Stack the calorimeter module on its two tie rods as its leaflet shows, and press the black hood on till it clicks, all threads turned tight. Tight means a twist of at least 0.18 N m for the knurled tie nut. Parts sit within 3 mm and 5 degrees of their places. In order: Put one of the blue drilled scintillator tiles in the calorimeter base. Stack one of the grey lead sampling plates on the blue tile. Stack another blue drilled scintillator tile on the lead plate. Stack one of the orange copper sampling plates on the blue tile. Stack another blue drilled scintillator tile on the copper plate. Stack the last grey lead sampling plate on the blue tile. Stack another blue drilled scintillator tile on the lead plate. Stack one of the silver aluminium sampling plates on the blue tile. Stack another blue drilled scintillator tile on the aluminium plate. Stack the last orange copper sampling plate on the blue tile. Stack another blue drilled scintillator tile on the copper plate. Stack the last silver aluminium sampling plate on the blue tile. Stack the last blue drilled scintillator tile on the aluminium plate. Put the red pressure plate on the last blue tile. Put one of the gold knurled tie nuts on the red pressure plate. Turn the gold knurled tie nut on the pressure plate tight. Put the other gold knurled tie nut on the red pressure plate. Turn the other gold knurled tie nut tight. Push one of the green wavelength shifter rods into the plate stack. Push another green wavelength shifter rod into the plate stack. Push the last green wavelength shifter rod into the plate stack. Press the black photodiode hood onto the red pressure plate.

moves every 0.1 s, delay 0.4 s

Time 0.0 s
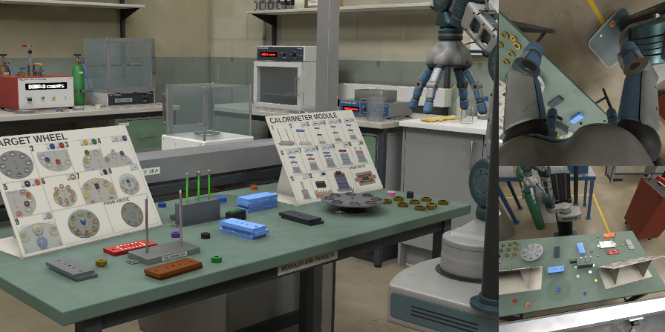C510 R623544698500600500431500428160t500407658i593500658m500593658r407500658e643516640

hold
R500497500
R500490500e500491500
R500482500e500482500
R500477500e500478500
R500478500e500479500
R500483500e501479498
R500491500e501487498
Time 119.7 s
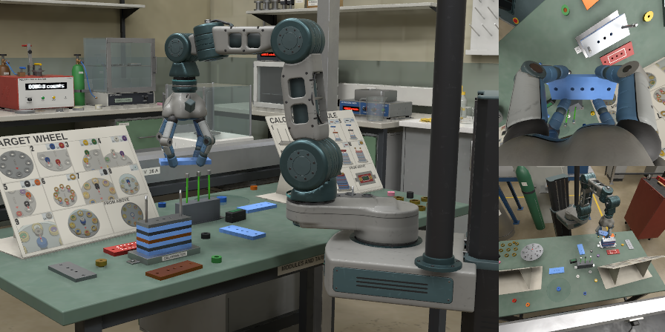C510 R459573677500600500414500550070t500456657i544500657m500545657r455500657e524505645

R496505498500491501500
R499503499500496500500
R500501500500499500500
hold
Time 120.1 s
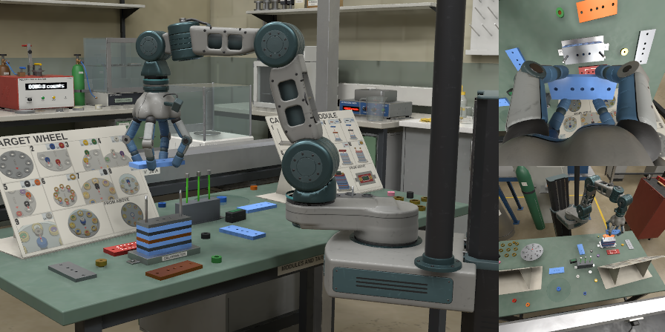C510 R446574664500600500401500515070t500456657i544500657m500545657r455500657e515507645

hold
Rm499475492
R501501499m499475492
R507507493m499475492e506499492
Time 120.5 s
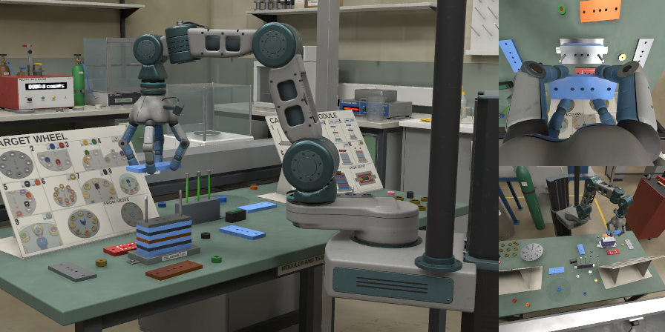C510 R445575664500600500400500506070t500456657i544500657m500545657r455500657e514507645

R512513487m499475492e511497488
R514519484m499475492
R513523487m499475492
R508521493m498475492
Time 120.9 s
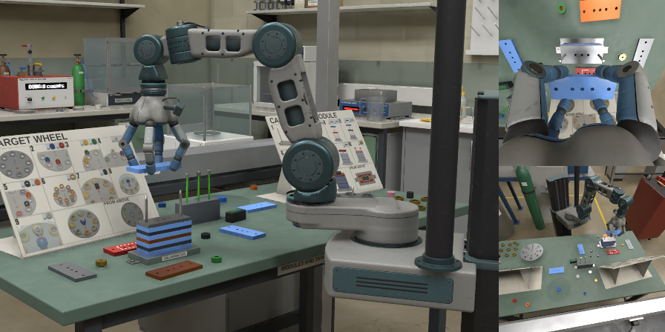C510 R445576664500600500400500506070t500456657i544500657m500545657r455500657e515507645

R503517497t500515496m498475492
R501515500m498475492
R500513500m498475492
R500507500m498475492
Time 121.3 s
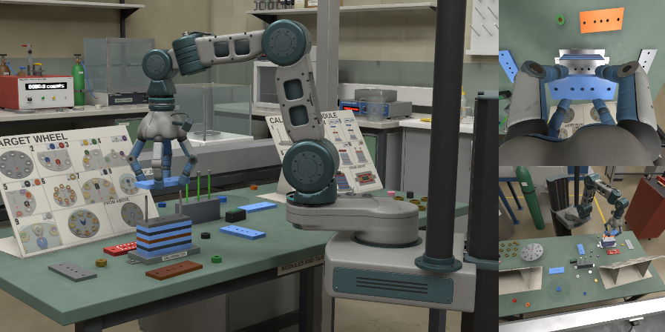C510 R451585658500600500400500506070t500456657i544500657m500545657r455500657e519506640

Rm498475492
Rm498475492
Rm498475492
Rm498475492
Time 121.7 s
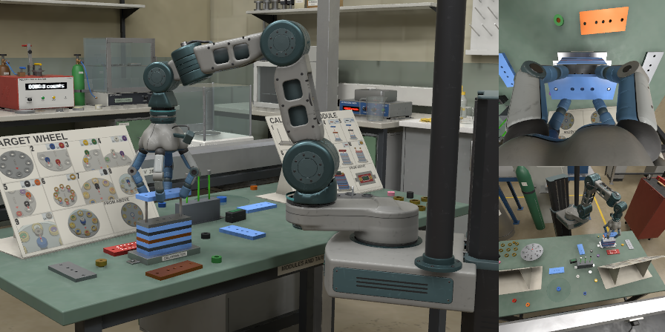C510 R451591657500600500400500506070t500456657i544500657m500545657r455500657e518506640

R500504500m498475492
R500513500m498475492
R500521500m498475492
R500525500m498475492r526500491
R500522500m498475492
R500516500m498475492
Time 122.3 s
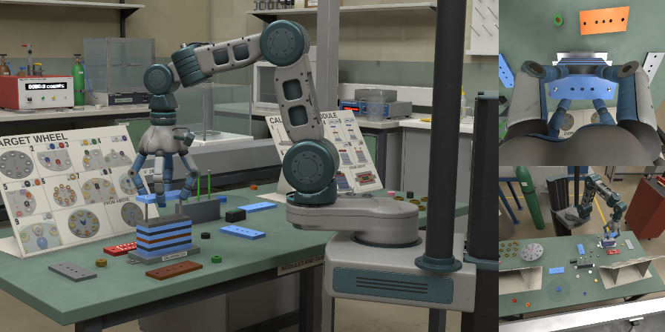C510 R451592657500600500400500506070t500456657i544500657m500545657r455500657e518506640

R500509500m498475492
Rm498475492
Rm498475492
R501500500m498475492
